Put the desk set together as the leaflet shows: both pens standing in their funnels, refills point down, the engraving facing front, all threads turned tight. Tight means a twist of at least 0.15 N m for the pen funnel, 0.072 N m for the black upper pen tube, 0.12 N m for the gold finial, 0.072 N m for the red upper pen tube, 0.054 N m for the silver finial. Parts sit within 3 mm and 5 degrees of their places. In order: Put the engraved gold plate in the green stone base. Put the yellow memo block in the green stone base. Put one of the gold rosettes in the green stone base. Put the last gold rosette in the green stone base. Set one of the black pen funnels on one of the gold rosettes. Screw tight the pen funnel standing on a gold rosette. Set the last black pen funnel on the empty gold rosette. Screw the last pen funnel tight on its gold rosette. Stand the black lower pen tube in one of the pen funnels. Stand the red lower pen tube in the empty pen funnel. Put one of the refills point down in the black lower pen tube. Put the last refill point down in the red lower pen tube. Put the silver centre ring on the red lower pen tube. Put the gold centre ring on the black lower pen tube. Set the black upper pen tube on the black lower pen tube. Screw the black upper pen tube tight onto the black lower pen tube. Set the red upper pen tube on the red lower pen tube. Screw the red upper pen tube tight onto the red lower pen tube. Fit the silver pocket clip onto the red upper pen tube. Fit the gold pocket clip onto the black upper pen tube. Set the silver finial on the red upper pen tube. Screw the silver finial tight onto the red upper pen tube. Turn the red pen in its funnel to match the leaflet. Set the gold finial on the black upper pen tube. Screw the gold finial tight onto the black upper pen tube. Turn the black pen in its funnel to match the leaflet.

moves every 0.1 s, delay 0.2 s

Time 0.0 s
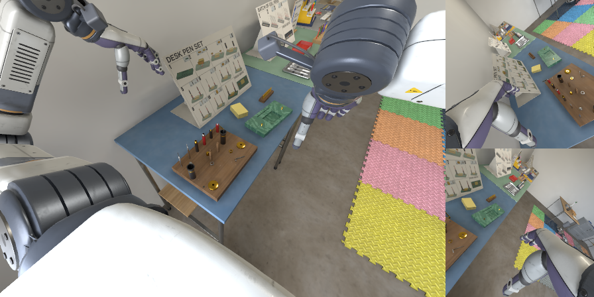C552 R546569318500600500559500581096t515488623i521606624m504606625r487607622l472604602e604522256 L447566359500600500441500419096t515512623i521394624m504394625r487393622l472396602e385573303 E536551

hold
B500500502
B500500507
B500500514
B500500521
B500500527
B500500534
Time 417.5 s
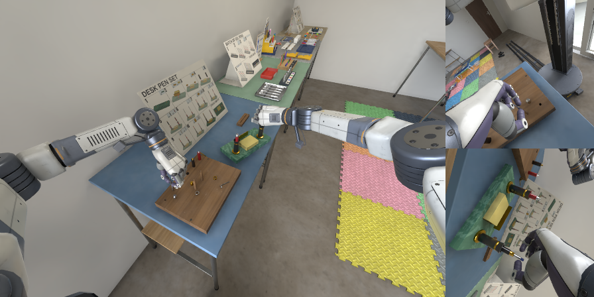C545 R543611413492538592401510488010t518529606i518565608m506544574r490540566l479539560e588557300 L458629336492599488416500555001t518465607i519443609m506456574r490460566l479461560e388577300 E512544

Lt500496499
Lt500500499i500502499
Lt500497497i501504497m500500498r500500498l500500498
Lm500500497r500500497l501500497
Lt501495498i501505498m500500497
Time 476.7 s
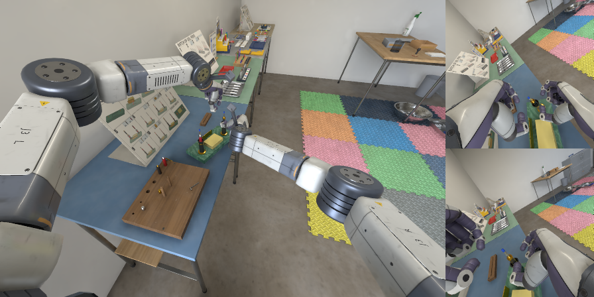C545 R506617411443544569577500564015t518525607i517568608m506543574r490541566l478539560e566585300 L491601406506600499477501403011t517472606i518435608m506457575r490460566l478461560e425540324 E512544

L469511468500481501500e473487487
L468511468500481501500e475490487
L468512468499481501500
L469512469499481501500
L468512469499481502500
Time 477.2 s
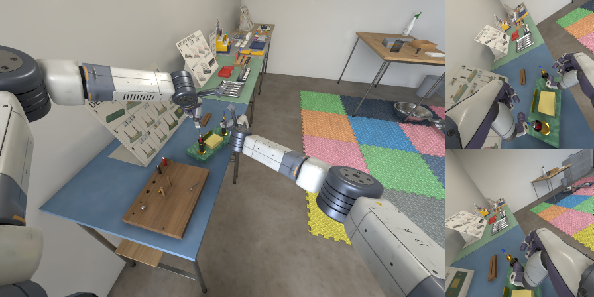C545 R506617411443544569577500564015t518525607i517568608m506543574r490541566l478539560e566585300 L474607389505600501512501401011t517472606i518435608m506457575r490460566l478461560e410534316 E512544

L469511469499481502500
L468511469499481501500e477512489
L468512469498481501500
L468512470498481501500
L471511471499481501500
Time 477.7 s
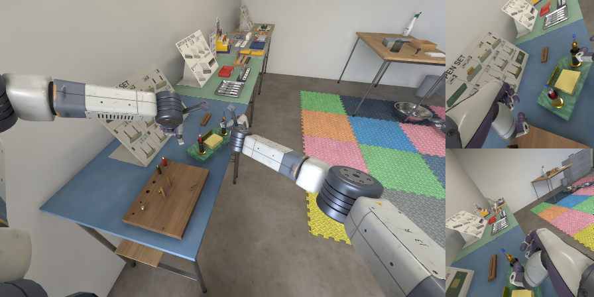C545 R506617412443544569577500564015t518525607i517568608m506543574r490541566l478539560e566585300 L458613373503600502542501409011t517472606i518435608m506457575r490460566l478461560e400536311 E512544

L477510476499482502500
L482508482498483502500
L483509484498486501500e496502497
L483511484499491500500e490508493
L487513487499494500500e490513494
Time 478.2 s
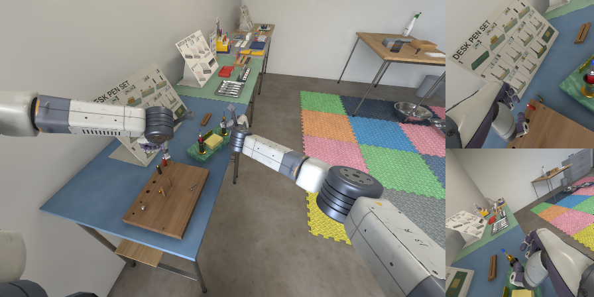C545 R506617411443544569577500564015t518525607i517568608m506543574r490541566l478539560e566585300 L445618360500600501570500428011t517472606i518435608m506457575r490460566l478461560e393541307 E512544

L492513492499495500500e495512498
L497508497e499506500
Le501502501
hold
hold
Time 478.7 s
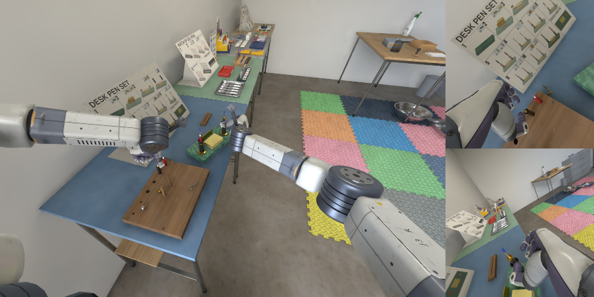C545 R506617411443544569577500564015t518525607i517568608m506543574r490541566l478539560e566585300 L440623355500600500576500435011t517472606i518435608m506457575r490460566l478461560e389545305 E512544

hold
hold
L499506500
L499512499500500501500
L499516499
L500516500
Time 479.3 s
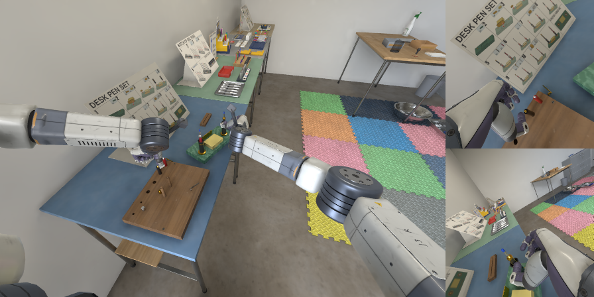C545 R506617411443544569577500564015t518525607i517568608m506543574r490541566l478539560e566585300 L440625355500600500576500435011t517472606i518435608m506457575r490460566l478461560e390546305 E512544

L500514500
L500511500
L500507500
hold
hold
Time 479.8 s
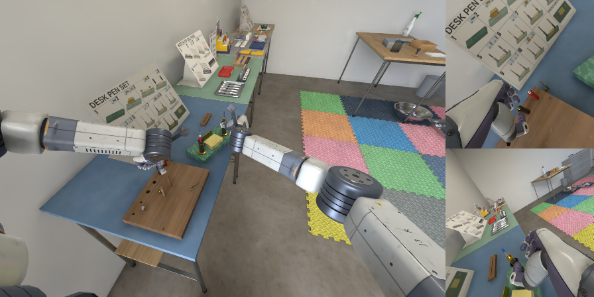C545 R506617411443544569577500564015t518525607i517568608m506543574r490541566l478539560e566585300 L440632355499600500576500435011t517472606i518435608m506457575r490460566l478461560e391549307 E512544

Lt500495500i500505500
hold
Li501505500
Li501505500
Li501505500
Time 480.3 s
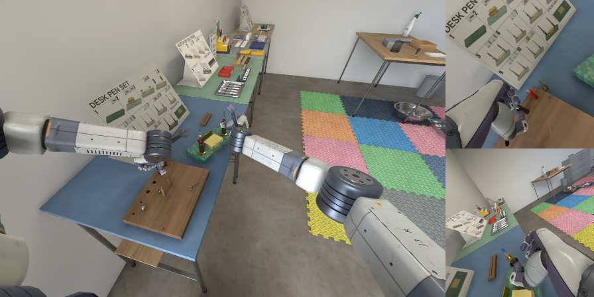C545 R506617411443544569577500564015t518525607i517568608m506543574r490541566l478539560e566585300 L440633355499600500576500435005t517467606i518439608m506457575r490460566l478461560e391550307 E512544

Lt500498500i500505500
Lt501501499i500501499
Lt501498498i500502498m500500498r500500498l501499499
Lt501496497i501504497m500500497r500500497l501500497
Lt501495497i501505497
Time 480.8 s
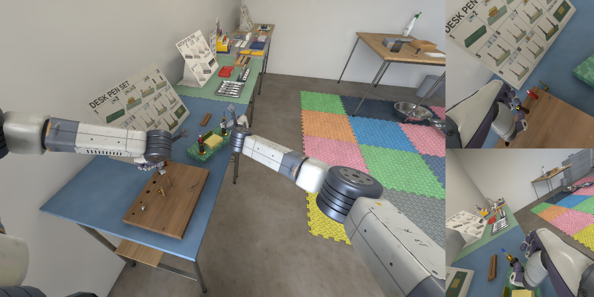C545 R506617411443544569577500564015t518525607i517568608m506543574r490541566l478539560e566585300 L440633355499600500576500435003t518468606i518442608m506457574r490460566l479461560e391549307 E512544

Lt500495498i501506497m500500497r500500497l501500497
Lm500500497r500500497l501500497
Lm500500497
Lt500495498m500500497r500500497l500500498
Li501507497m500500497r500500497l500500498
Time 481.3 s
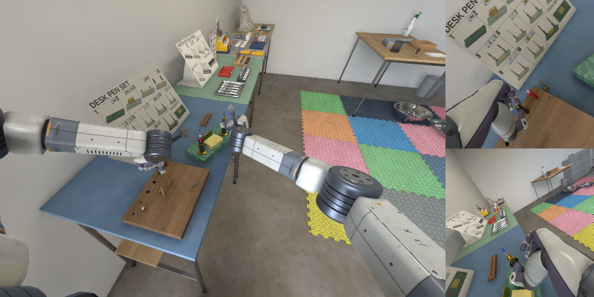C545 R506617411443544569577500564015t518525607i517568608m506543574r490541566l478539560e566585300 L440633355499600500576500435001t518466606i518443608m507457569r491460561l480461555e391549307 E512544

L500498500t500494497i501508496m500500497l500500498
R498502502 L500489500t501492496i502509495m500500497r499499498l500499498
R496504505500501501500 L501478500m500500497r499499498
R494504506 L503467503t501491496i502510495m500499498e498485496
R495504506 L508462508m500499498r500499499l500499499e503483500
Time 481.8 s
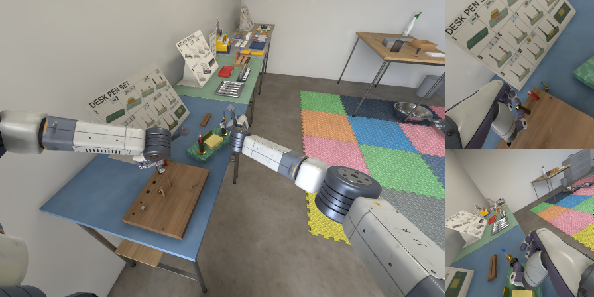C545 R505618412443544570577500563015t518525607i517568608m506543574r490541566l478539560e563585300 L440628355499600500576501435001t518466606i519443608m507456565r490460558l479460552e390548306 E512544

R494505508 L518466518500504500500e512484507
R493507509 L527475527500508500500e521486514
R493506509 L533482533500509500500i502510494r500499499l500499499
R495504507t500505500i501494500 L535486534500509500500
R497502504 L536488534500509500500
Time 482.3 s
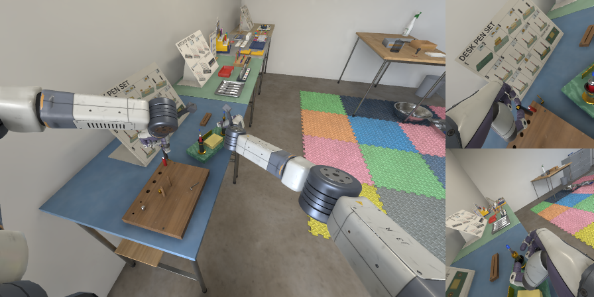C545 R502621417443544570578500563015t518525607i517568608m506543574r490541566l478539560e554585300 L451612366500600500570500428002t518466606i519443608m507455563r490459557l478459551e398540311 E512544

L536488535500509500500r500498499
Ri500494500 L536487536500509500500e535496517
Rt500502500i500494500 L536488535500509500500e536495515
Rt500502500 L536488535501509500500e536497513
Rt500503500i501494500 L535488535501509500500e537500512
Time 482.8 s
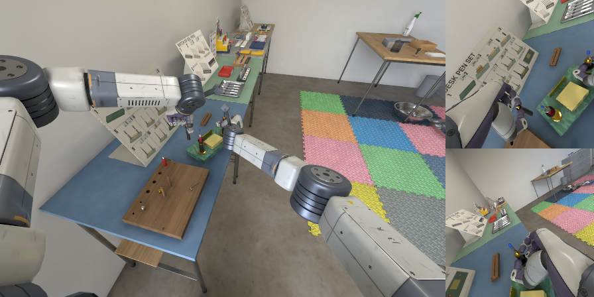C545 R501621418443544570578501563007t518530607i518561608m506543574r490541566l478539560e551585300 L468606383499600499558500419002t518466606i519443608m507455563r490457556l478458551e412538319 E512544

Rt500504500i501494500 L535488535501508499500e538503511
Rt500500499i500499499 L535488535501508499500e541504510
Rt500503498i500497497m500500499r500500499l501500499 L535489534501509500500e543506508
Rt501507496i501494495m500500497r500500497l501500497 L533488533501509500500e544507506
Rt501509495i502491494 L528490528501507500500
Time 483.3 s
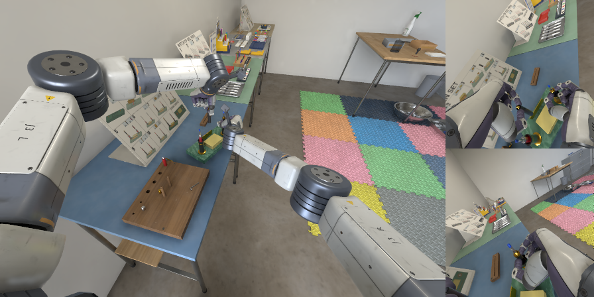C545 R501621418443544570578501563002t517532606i518556608m506543574r490541566l478539560e551585300 L489599404499600499543500409002t518466606i519443608m507455563r490457556l478458551e438539326 E512544

Rt501508496m500500497r500500497 L523492524501505500500
Rt501508497i502490495m500500497r500500497l501501497 L517495518501504500500
R500500500t501508497m500500497 L511497512501503500500
Rm500500497r500500497 L505498506
Rm500500497r500501497l500500498
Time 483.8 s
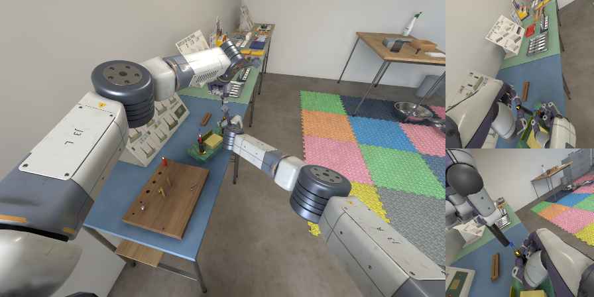C545 R501621418443544570578501563000t518534606i519555608m506543569r490541561l479540555e551585300 L500595416499600500533500406002t518466606i519443608m507455563r490457556l478458551e457544327 E512544

L500500500
Rm500500497r500501497l500500498
hold
hold
Rm500501498r500501498l500501499
hold
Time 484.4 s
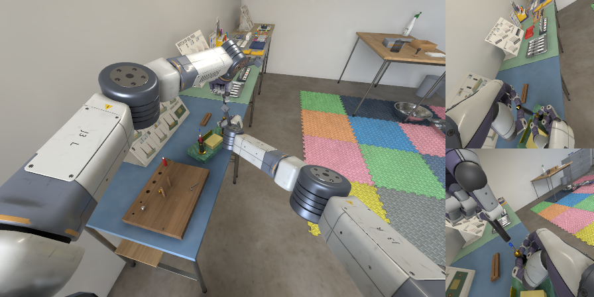C545 R501621418443544570578501563000t518534606i519555608m506543565r490541558l479540552e551585300 L501595416499600500533500406002t518466606i519443608m507455563r490457556l478458551e458544327 E512544

hold
Rt501504498i501495497
Rt499500500i500499500m500499501r500499501l500499501
Rt500498500i500502500
Rt500495500i500504499
Rt500495500i500504499
